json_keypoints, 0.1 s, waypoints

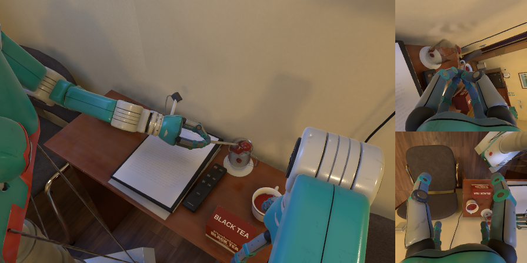R 518 -198 1066, 0 0 -100, 0 100 0, 126, tips 0 -73 123, 72 0 123, 0 72 123, -72 0 123. L 485 166 900, 90 -29 -34, 39 16 91, 0, tips 0 2 121, 5 0 122, 0 -7 122, -7 0 122. Camera 368 -325 1517, 12 64 -76, 98 -21 -2
{"right": {"points": [517.9, -197.6, 1186.2, 517.8, -270.6, 1066.2, 517.6, -124.5, 1066.2], "thumb": [0.0, -72.5, 123.2], "index": [72.4, 0.0, 123.3], "middle": [0.0, 72.4, 123.3], "ring": [-72.4, 0.0, 123.3]}, "left": {"points": [377.0, 200.9, 940.5, 488.6, 167.9, 909.2, 480.7, 164.6, 891.1], "thumb": [0.0, 2.2, 121.3], "index": [5.3, 0.0, 121.7], "middle": [0.0, -7.0, 121.9], "ring": [-7.3, 0.0, 122.0]}}

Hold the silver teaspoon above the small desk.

{"right": {"points": [518.6, -197.4, 1185.8, 518.5, -270.4, 1065.8, 518.3, -124.3, 1065.8]}, "left": {"points": [401.9, 199.2, 987.6, 503.9, 174.7, 928.4, 491.9, 167.3, 914.3], "thumb": [0.0, -15.8, 108.2], "index": [-22.7, -7.0, 98.7], "middle": [-6.0, 31.0, 80.9], "ring": [32.6, -1.0, 66.0]}}
